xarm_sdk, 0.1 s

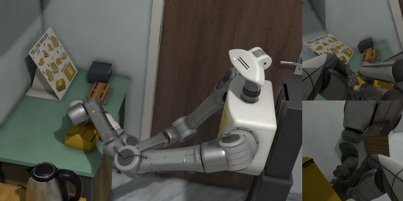R 695 -143 102, 70 -62 -34, 42 -3 91, 0, tips 17 44 134, 26 56 136, 7 58 135, -11 47 60. L 747 -161 83, -4 -37 -93, -45 84 -31, 16, tips 17 -38 132, 25 -70 135, 7 -70 135, -11 -44 71. Base. Camera 273 1370 1347, 9 -81 -58, -98 -16 8
right.set_servo_cartesian([694.9, -142.5, 101.7, 110.8, 13.8, 53.5])
right.set_gripper_position(0)
right.move_thumb(17.4, 43.9, 134.4)
right.move_index(25.6, 56.2, 135.9)
right.move_middle(7.2, 57.7, 134.9)
right.move_ring(-10.8, 47.0, 60.3)
left.set_servo_cartesian([746.9, -161.2, 82.9, -161.4, -11.2, -155.5])
left.set_gripper_position(128)
left.move_thumb(16.6, -37.9, 132.4)
left.move_index(25.4, -69.9, 135.5)
left.move_middle(6.8, -69.5, 135.5)
left.move_ring(-10.8, -43.6, 71.3)
base.move(0.0, 0.0, 0.0)

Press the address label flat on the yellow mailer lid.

right.set_servo_cartesian([696.7, -142.6, 102.8, 110.8, 13.8, 53.5])
right.move_thumb(17.4, 42.9, 134.4)
right.move_index(25.6, 57.2, 135.9)
right.move_middle(7.2, 58.7, 134.9)
right.move_ring(-10.8, 45.8, 60.2)
left.set_servo_cartesian([746.3, -163.1, 71.4, -161.5, -11.6, -155.5])
left.set_gripper_position(254)
left.move_thumb(13.6, -21.9, 136.4)
left.move_index(25.8, -69.7, 135.5)
left.move_middle(6.8, -70.1, 135.7)
left.move_ring(-11.1, -43.6, 71.6)
base.move(0.0, -0.1, 0.0)
